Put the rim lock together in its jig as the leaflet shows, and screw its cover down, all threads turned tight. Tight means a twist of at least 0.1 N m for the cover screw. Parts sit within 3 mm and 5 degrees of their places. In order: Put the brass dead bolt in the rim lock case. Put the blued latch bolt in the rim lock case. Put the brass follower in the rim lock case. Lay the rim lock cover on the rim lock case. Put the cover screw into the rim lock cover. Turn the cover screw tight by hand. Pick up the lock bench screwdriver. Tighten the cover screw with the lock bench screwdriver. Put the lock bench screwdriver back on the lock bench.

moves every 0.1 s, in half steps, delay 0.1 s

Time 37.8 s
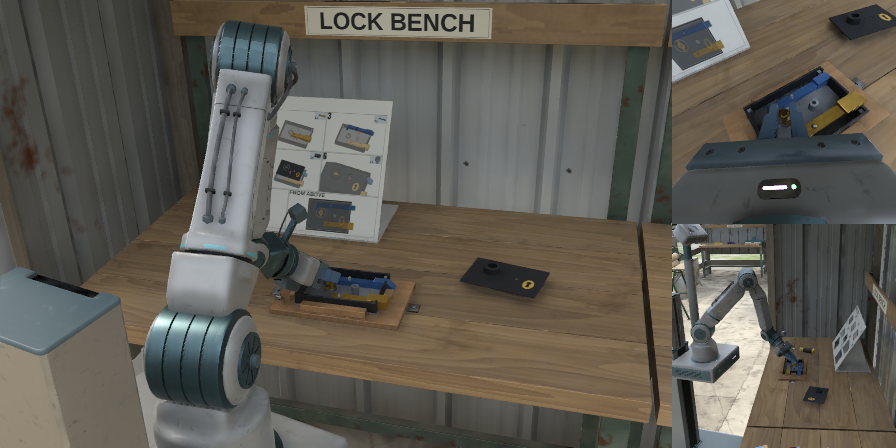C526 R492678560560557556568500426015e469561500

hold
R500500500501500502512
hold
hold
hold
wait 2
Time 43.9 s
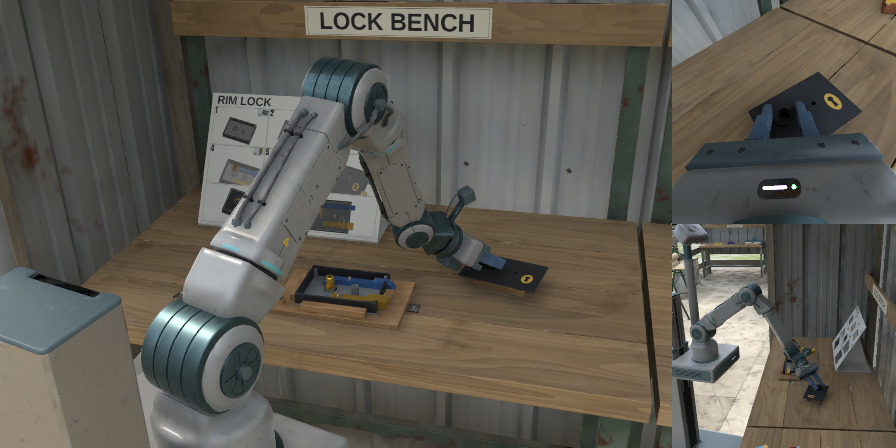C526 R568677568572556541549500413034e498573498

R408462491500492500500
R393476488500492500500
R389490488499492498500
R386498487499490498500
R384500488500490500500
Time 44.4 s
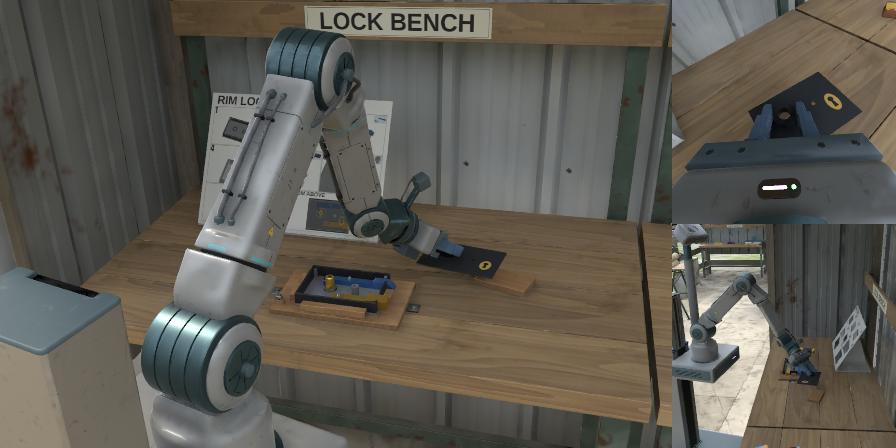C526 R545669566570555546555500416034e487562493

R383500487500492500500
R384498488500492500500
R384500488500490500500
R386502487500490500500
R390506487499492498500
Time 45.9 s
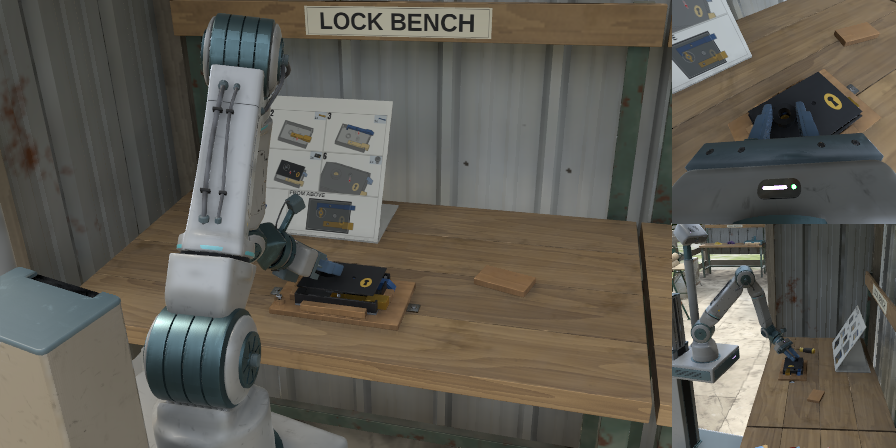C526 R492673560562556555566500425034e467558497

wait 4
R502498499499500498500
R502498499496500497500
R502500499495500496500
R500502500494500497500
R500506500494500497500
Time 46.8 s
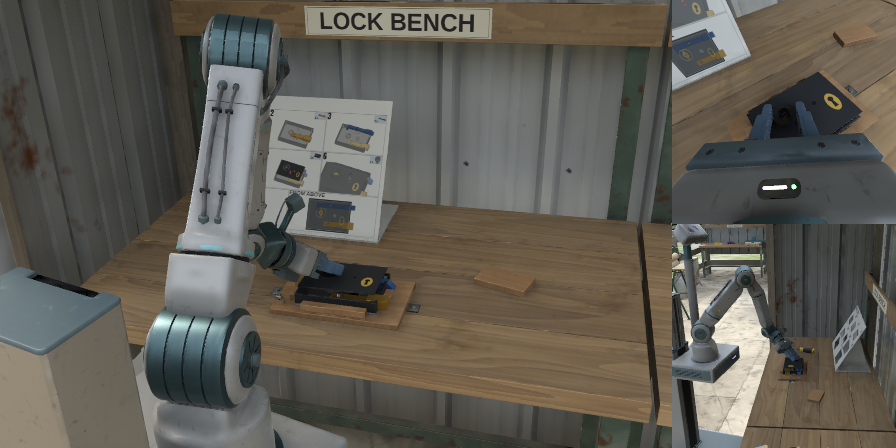C526 R492673560563556554566497425034e467558497

R500508500
R499510498
R499508498e508508507
R499504498499500498500
R500504500
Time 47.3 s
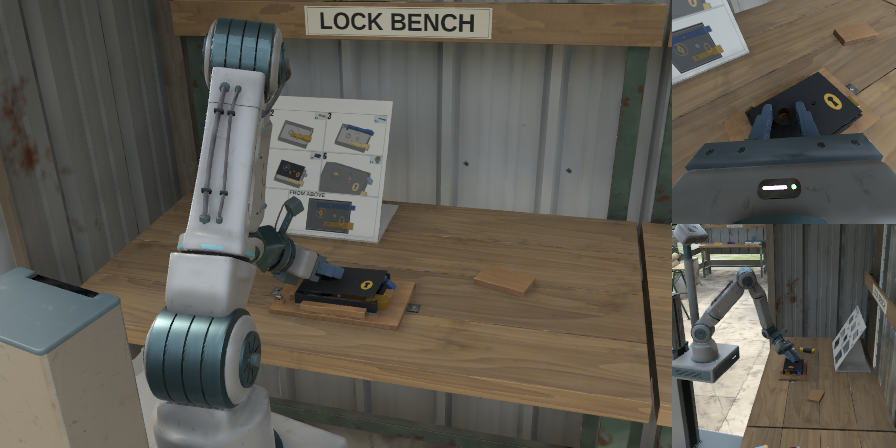C526 R492675561564556553566496425034e467560499

R499504503
R499506503
R499506503500498500500
R500506500503498501500
R500508500504500503500
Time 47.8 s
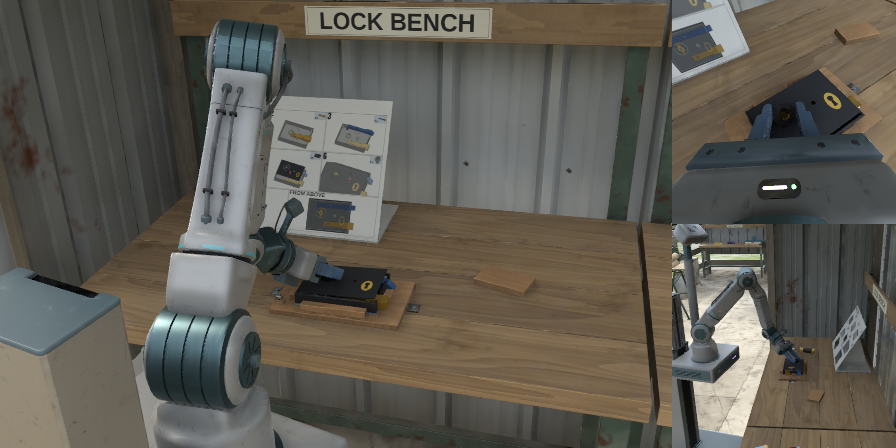C526 R492676561563556554567497426034e468561499

R501508497504500503500
hold
R501506497499500498500
hold
hold
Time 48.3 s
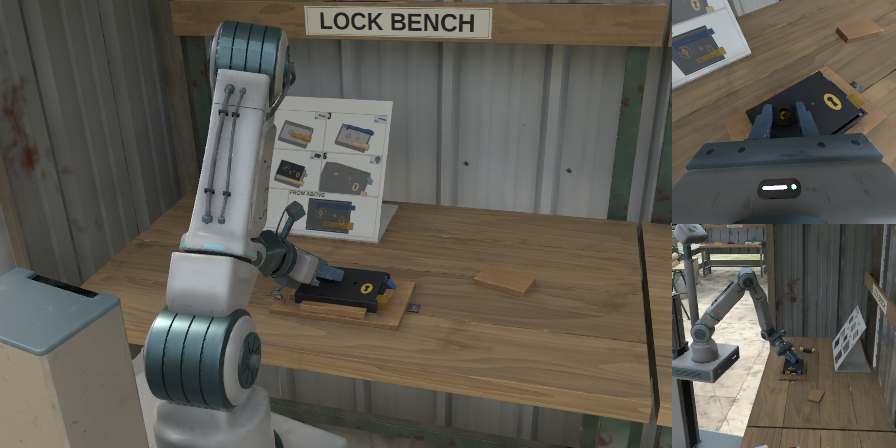C526 R492676561562554556567500426034e469561500

hold
R501506497
hold
hold
R502504495
R501504493
hold
R501504497
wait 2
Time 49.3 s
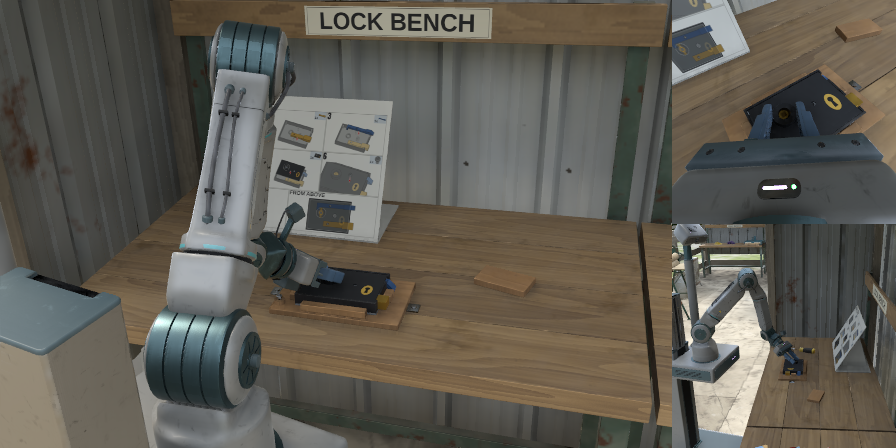C526 R492677560562555555567499426034e469561500

R499502498
hold
R500502500
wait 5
R500498500500500500500
hold
hold
hold
R500500500500500500513
hold
hold
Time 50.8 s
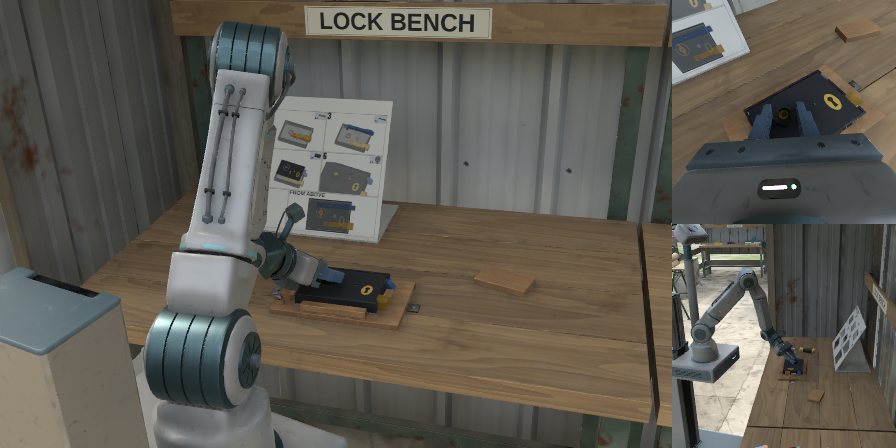C526 R492677560563555556567499426047e469562500

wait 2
R500502500501500502500
R500498500
R501490497
R499480498498502501500
R494470497496502505500
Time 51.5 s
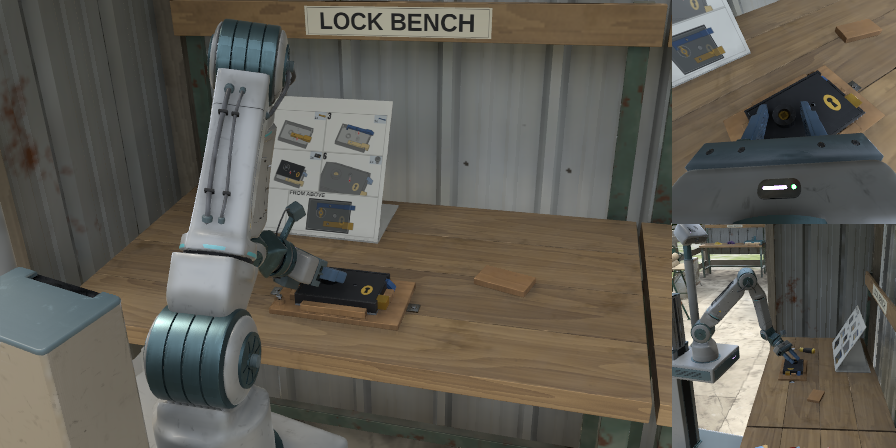C526 R492675560562555555567500425047e468560498

R485468494489504513484
R474472487478510526500
R460480485470514537500e499462444
R447490483464516547500e531476453
R444500481463518552500e566496471
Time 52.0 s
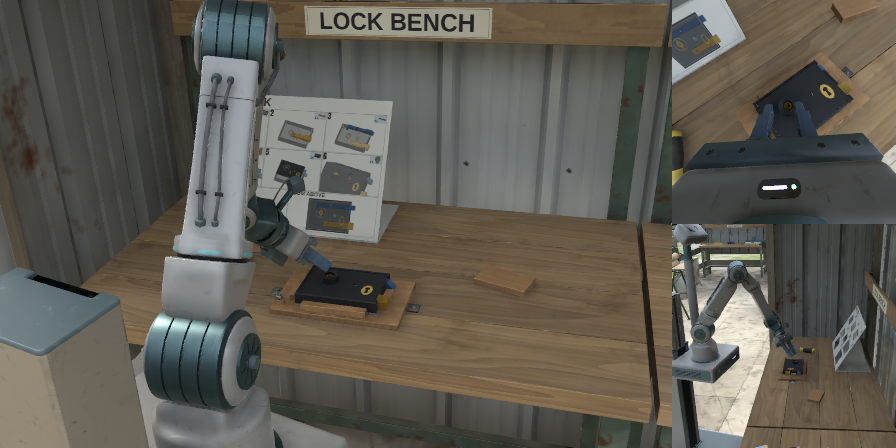C526 R485669557553575540561500421031e467552488

R440506478462520560500e583512484
R437510477461520562500
R441516480467516559500
R449522482472514549500
R467524486482510533500
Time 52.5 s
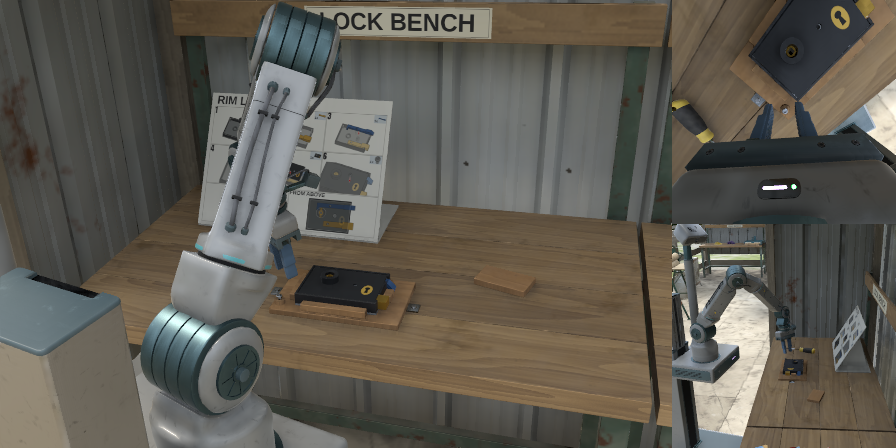C526 R470671552511599507548501412031e485555484

R482522492489506517500
R494516497495502507500
hold
R502504499
hold
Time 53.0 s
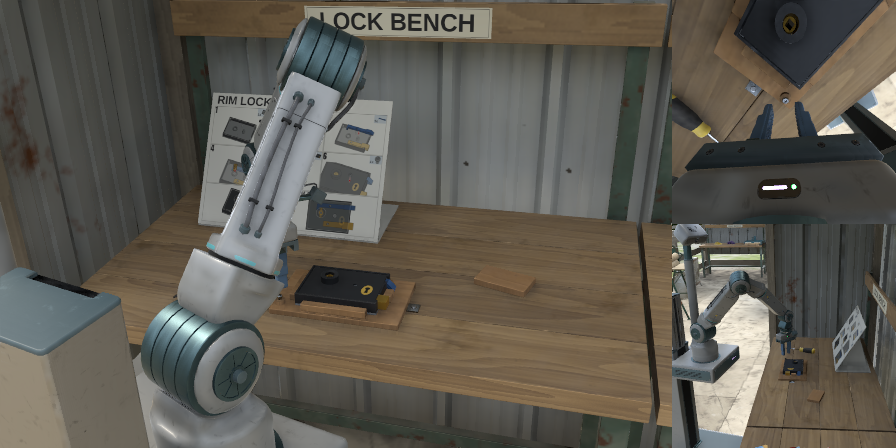C526 R467675551499600500544500410031e492560487

hold
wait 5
R502502499
R501508497
R501516497502500499500
R499522498
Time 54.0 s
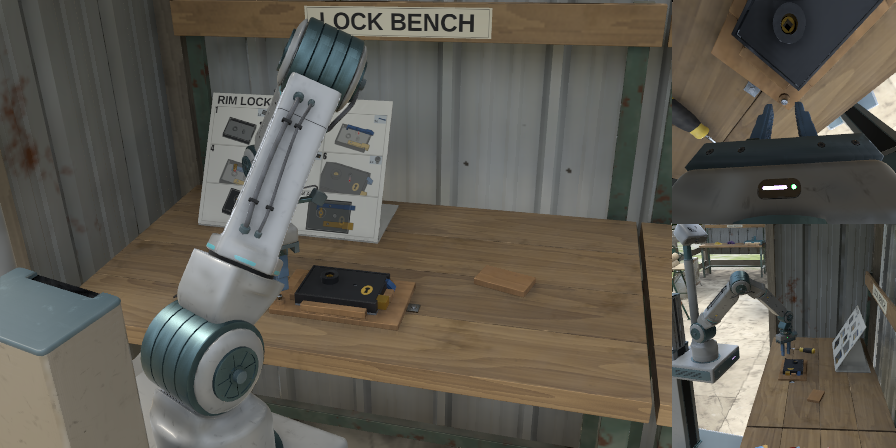C526 R467676551500600500544500410031e492561488

R500524500
R502522499
R502518499
R500512500
hold
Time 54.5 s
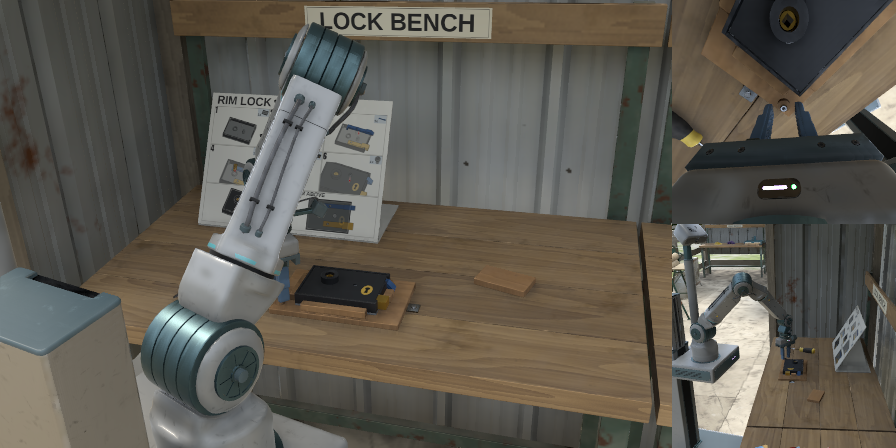C526 R467682551500600501544501410031e493563491

R500502500
hold
R500500500500500500469
hold
hold
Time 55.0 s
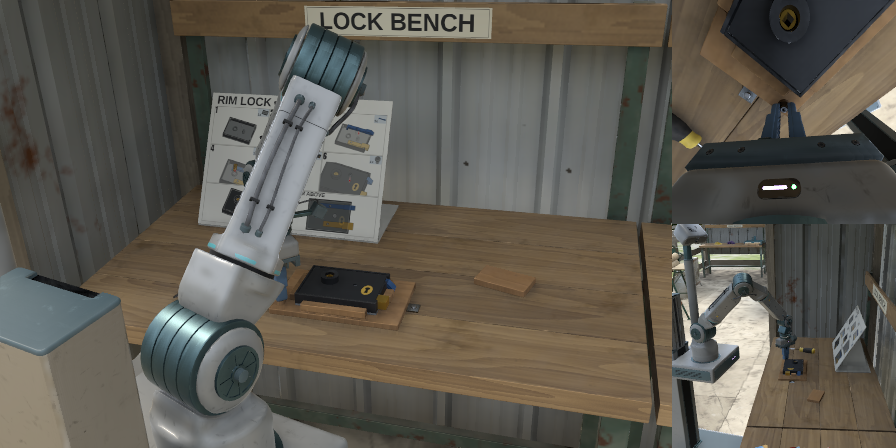C526 R467682551500600501544501410010e493563491

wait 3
R500496500
R500492500
R502478499
R504468500500498500500
R516460500500490500500
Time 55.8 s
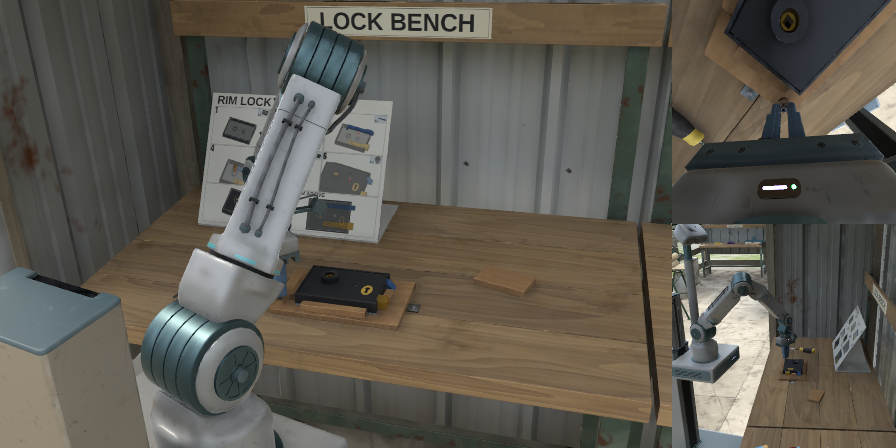C526 R467678551500600501545501411010e492561488

R533462502500482500500
R562470505498468501500
R588484506498454501500
R604496507498444501500
R607504507500440500500
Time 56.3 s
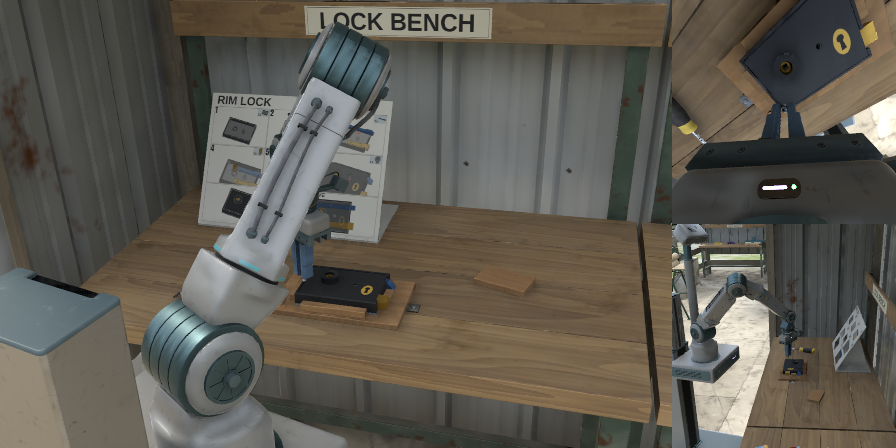C526 R485672552499600500571500429010e503563482

R593508508500448500500
R575510507500458500500
R548510504502472499500
R523508501502486499500
R507506501
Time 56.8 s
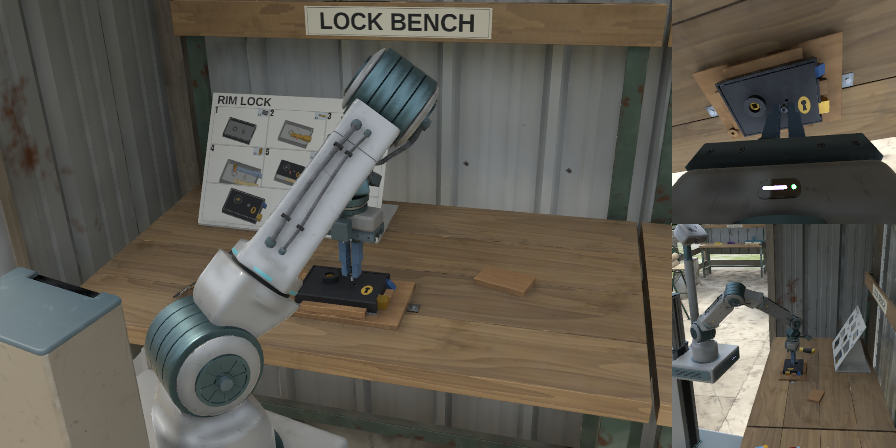C526 R502674553500600500590500456010e513570478

R503504501
R500502500
hold
hold
hold
hold
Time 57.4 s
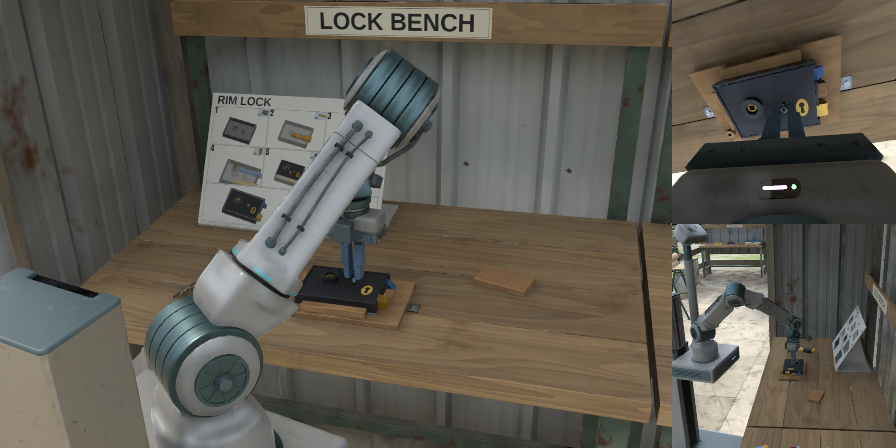C526 R502675553500600500590500456010e513570479

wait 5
R501500502
R503504501
R502508499
R500510500
R500510500
R500510500
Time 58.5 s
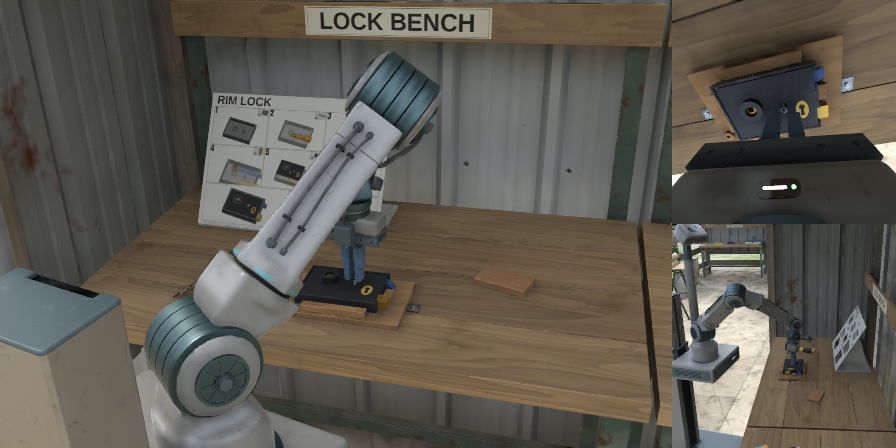C526 R502676553500600500590500456010e514571479

R500510500
R500508500
hold
R500502500
hold
R500502500500498500500
hold
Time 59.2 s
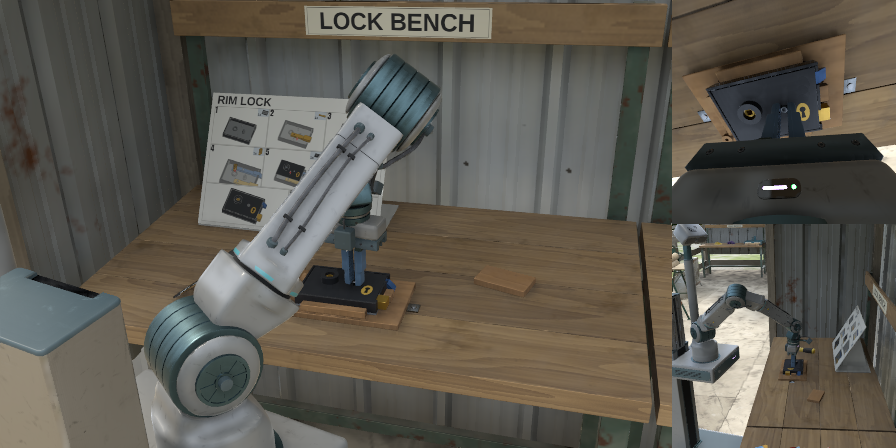C526 R502678553500600500590500456010e514572480

hold
R500502500500516500500
R500502500500534500500
R500502500500556500500
R500502500499576498500e480486509
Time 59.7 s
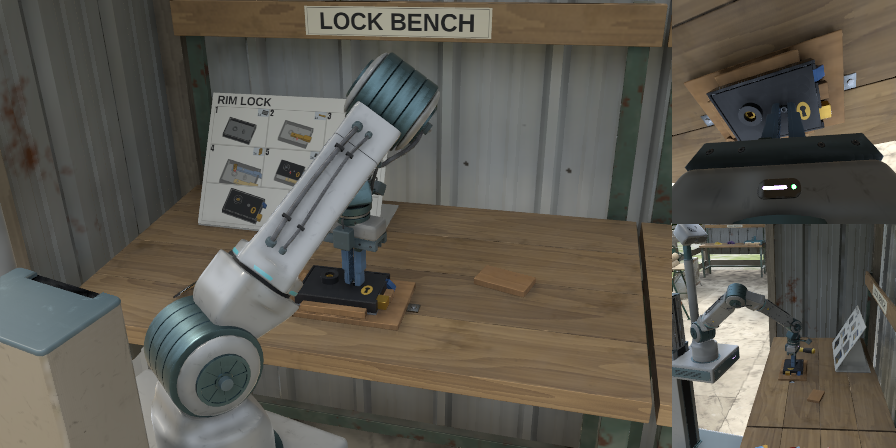C526 R502678553500600500582500443010e512570481

R500502500499594498500
R500502500499606498500
R500502500499612498500
R502502499499614498500
R502502499499614498500
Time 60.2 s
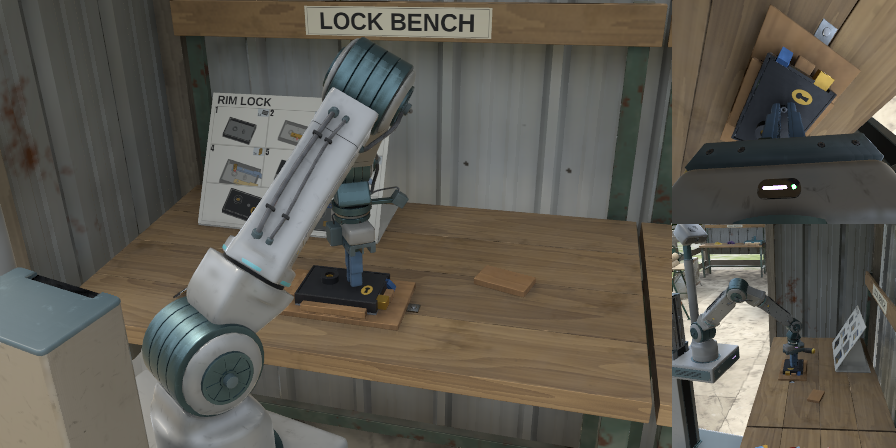C526 R502678553500600500508500400010e504565484

R502502499499614498500
R502502499499612498500
R502500499499612498500
R502500499499612498500
R502500499499614498500
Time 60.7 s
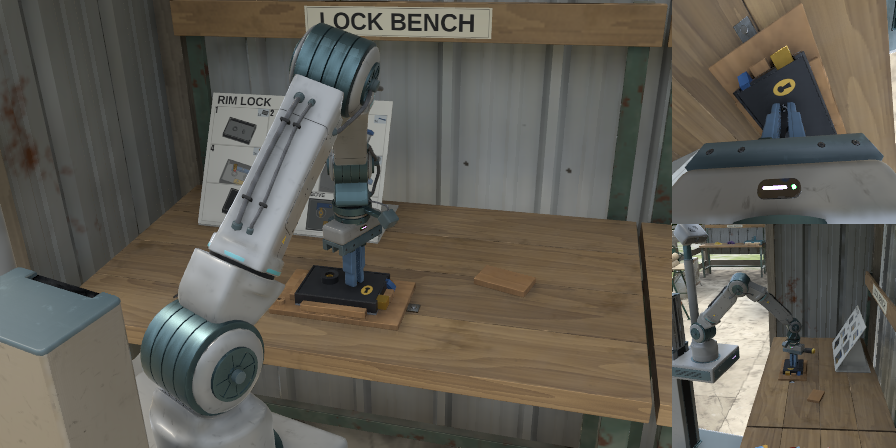C526 R502678553500600500420500440010e493561488

R501500497499614498500
R501500497499612498500
R501500497499612498500
R501500497499612498500
R501500497499614498500
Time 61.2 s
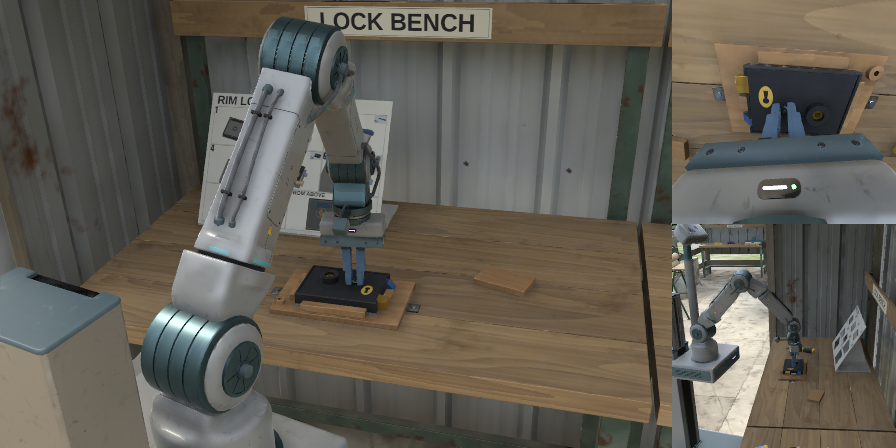C526 R502678553500600500407500536010e484559491

R501500497499614498500
R501500497499612498500
R502500499499612498500e473500513
R502500499499612498500
R502500499500612500500
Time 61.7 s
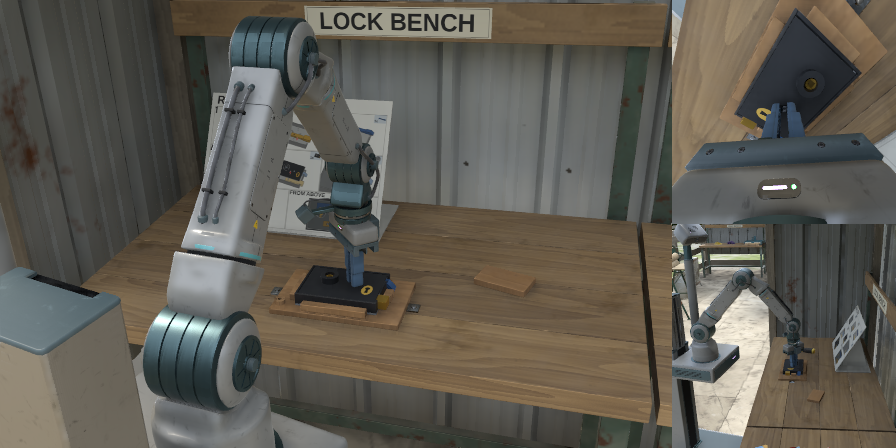C526 R502678553500600500481500598010e476559494

R502500499500614500500
R502500499499614498500
R502500499499612498500
R502500499499608498500
R502500499500590500500
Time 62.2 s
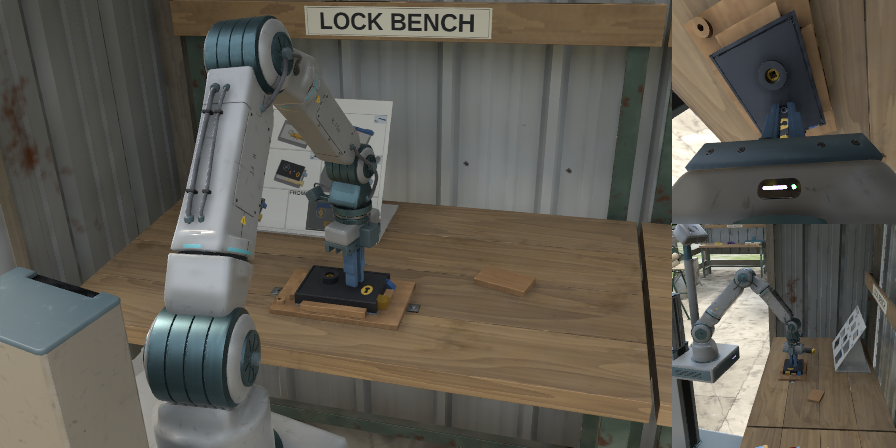C526 R502678553500600500573500569010e467560498

R502500499500566500500
R502500499500536500500
hold
hold
R502500499499486498510
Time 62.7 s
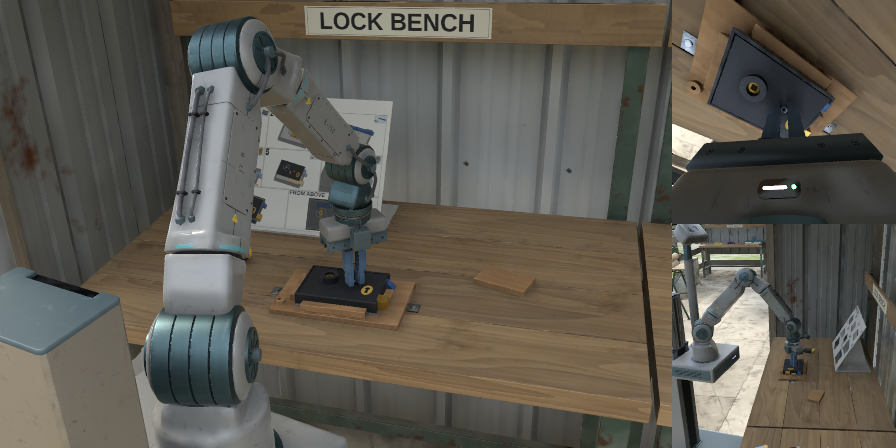C526 R502678553500600500594500534010e464560500

R502500499500466500500
R502500499500442500500
R500500500500424500500
R498498501500406500500
R498498501500394500500
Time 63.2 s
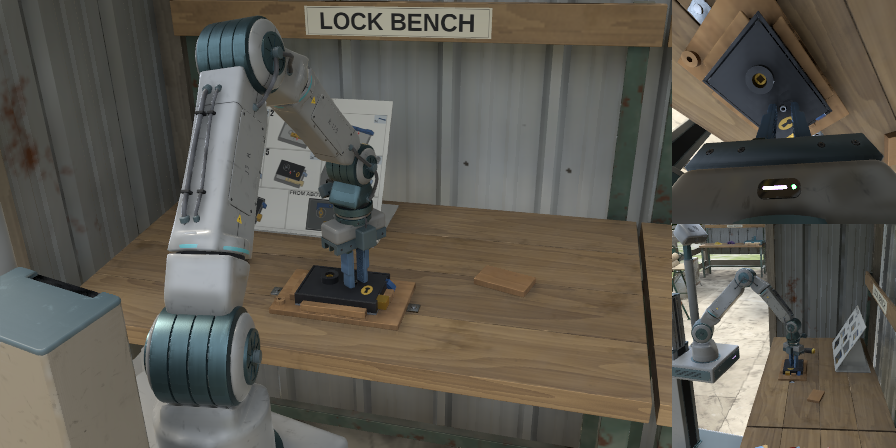C526 R502678553500600500576500565020e467560498

R500500500500388500500
R499500498498388501500
R500500500499388503500
R500500500501388502500
R500500500500388500500
